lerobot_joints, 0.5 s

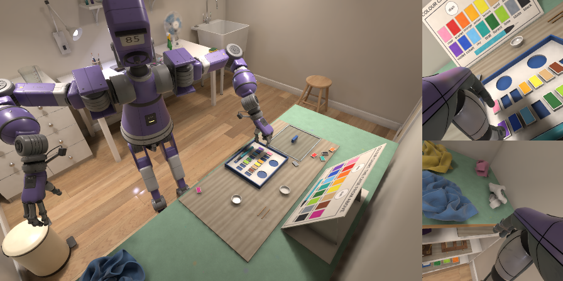R joints 85 116 -80 135 -123 52 -121, 312 -451 187, 0 0 -100, 91 -42 0, 96, tips 15 -12 123, 21 106 124, 4 106 125, -13 107 122. L joints 97 105 -111 121 40 -36 60, 335 464 72, 0 0 -100, -95 -30 0, 22, tips 15 -21 124, 15 -73 125, 6 -43 74, -10 -40 66. Torso joints 494. Base. Camera 978 -180 854, -67 36 -65, 50 87 -3
{"right_j1.pos": 84.7, "right_j2.pos": 116.2, "right_j3.pos": -80.0, "right_j4.pos": 134.6, "right_j5.pos": -122.5, "right_j6.pos": 52.1, "right_j7.pos": -120.7, "right_grip.pos": 100, "right_thumb_x.pos": 15.0, "right_thumb_y.pos": -12.1, "right_thumb_z.pos": 123.0, "right_index_x.pos": 21.1, "right_index_y.pos": 105.7, "right_index_z.pos": 124.2, "right_middle_x.pos": 4.0, "right_middle_y.pos": 106.3, "right_middle_z.pos": 125.3, "right_ring_x.pos": -12.5, "right_ring_y.pos": 106.7, "right_ring_z.pos": 121.6, "left_j1.pos": 97.2, "left_j2.pos": 105.5, "left_j3.pos": -110.8, "left_j4.pos": 120.8, "left_j5.pos": 39.7, "left_j6.pos": -36.5, "left_j7.pos": 60.0, "left_grip.pos": 23, "left_thumb_x.pos": 15.1, "left_thumb_y.pos": -21.2, "left_thumb_z.pos": 124.3, "left_index_x.pos": 15.1, "left_index_y.pos": -72.7, "left_index_z.pos": 125.2, "left_middle_x.pos": 6.1, "left_middle_y.pos": -43.3, "left_middle_z.pos": 74.0, "left_ring_x.pos": -10.0, "left_ring_y.pos": -40.1, "left_ring_z.pos": 66.0, "t1.pos": 494.1, "forward.pos": 0.0, "left.pos": 0.0, "turn_left.pos": 0.0}

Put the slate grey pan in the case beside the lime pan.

{"right_j1.pos": 84.7, "right_j2.pos": 116.1, "right_j3.pos": -80.0, "right_j4.pos": 134.5, "right_j5.pos": -122.6, "right_j6.pos": 52.1, "right_j7.pos": -120.7, "right_grip.pos": 100, "right_thumb_x.pos": 14.9, "right_thumb_y.pos": -12.0, "right_thumb_z.pos": 123.1, "right_index_x.pos": 21.1, "right_index_y.pos": 105.6, "right_index_z.pos": 124.2, "right_middle_x.pos": 3.9, "right_middle_y.pos": 106.3, "right_middle_z.pos": 125.3, "right_ring_x.pos": -12.6, "right_ring_y.pos": 106.7, "right_ring_z.pos": 121.6, "left_j1.pos": 97.2, "left_j2.pos": 105.4, "left_j3.pos": -110.8, "left_j4.pos": 120.8, "left_j5.pos": 39.7, "left_j6.pos": -36.6, "left_j7.pos": 60.1, "left_grip.pos": 23, "left_thumb_x.pos": 14.8, "left_thumb_y.pos": -20.7, "left_thumb_z.pos": 124.1, "left_index_x.pos": 15.0, "left_index_y.pos": -72.0, "left_index_z.pos": 125.1, "left_middle_x.pos": 6.0, "left_middle_y.pos": -43.6, "left_middle_z.pos": 73.8, "left_ring_x.pos": -10.0, "left_ring_y.pos": -40.1, "left_ring_z.pos": 65.4, "t1.pos": 494.1, "forward.pos": -21.6, "left.pos": 71.1, "turn_left.pos": -3.0}
